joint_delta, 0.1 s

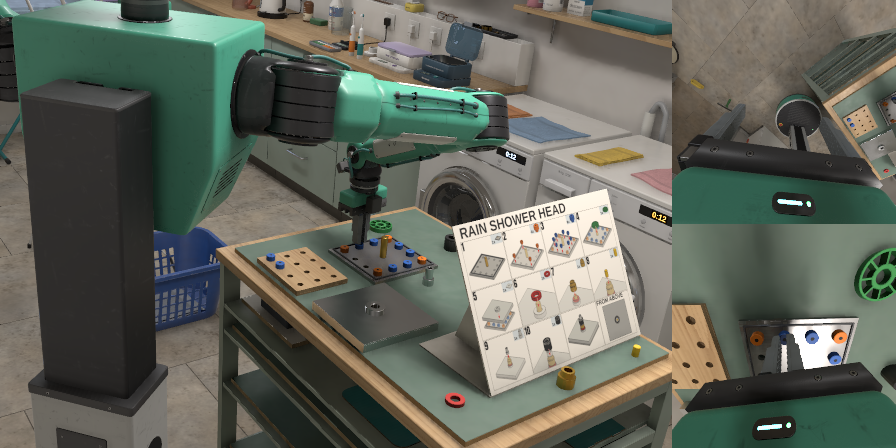R joints 77 41 -108 89 -100 64 -6, 598 -249 48, -1 0 -100, 85 -52 0, 9. L joints 104 50 -92 95 -80 97 -134, 612 294 404, 0 0 -100, 0 -100 0, 110. Torso joints 851. Base. Camera -1071 -595 837, 89 22 -41, 27 -96 7

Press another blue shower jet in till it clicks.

R521517502575483523562501 L502504501508501501504500 B500500500
